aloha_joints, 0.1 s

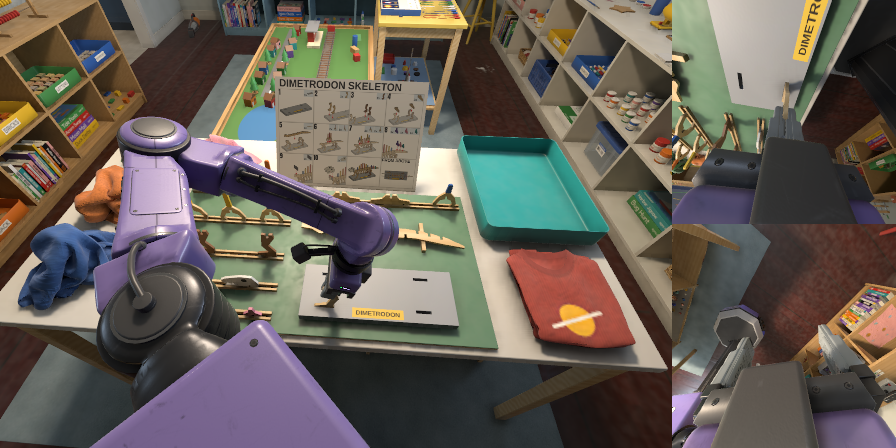R joints 153 6 -53 80 47 -94 -27, 415 -569 379, 0 0 -100, 0 -100 0, 94. L joints 94 76 69 138 -58 -117 55, 297 289 102, -20 22 -95, -72 -69 0, 5. Torso joints 723. Base. Head 47 50. Camera 101 56 675, 43 47 -77, 74 -68 0
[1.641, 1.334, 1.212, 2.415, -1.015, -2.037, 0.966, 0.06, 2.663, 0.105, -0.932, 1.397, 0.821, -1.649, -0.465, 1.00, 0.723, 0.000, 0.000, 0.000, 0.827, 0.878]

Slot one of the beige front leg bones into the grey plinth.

[1.635, 1.331, 1.209, 2.413, -1.027, -2.030, 0.965, 0.37, 2.663, 0.105, -0.932, 1.395, 0.822, -1.651, -0.463, 1.00, 0.723, 0.000, 0.000, 0.000, 0.826, 0.877]
